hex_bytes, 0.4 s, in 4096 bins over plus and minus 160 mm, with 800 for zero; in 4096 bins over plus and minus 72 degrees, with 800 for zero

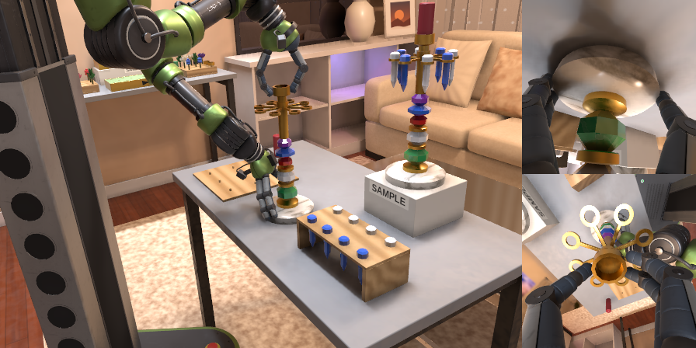R 34 212 1033, -2 100 -1, -99 -2 -11, 39, tips 0 -28 144, 12 30 147, -12 26 146. L 20 522 1041, 39 89 -23, 45 3 89, 126, tips 0 70 145, 12 -74 147, -12 -74 147. Base. Camera 538, -3 39 92, 100 7 0

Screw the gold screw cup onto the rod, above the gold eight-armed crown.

8037FC80380A800790B7D8008008098007CE7F48007C68038008008008008008001E5800800800800800800800800800800800800
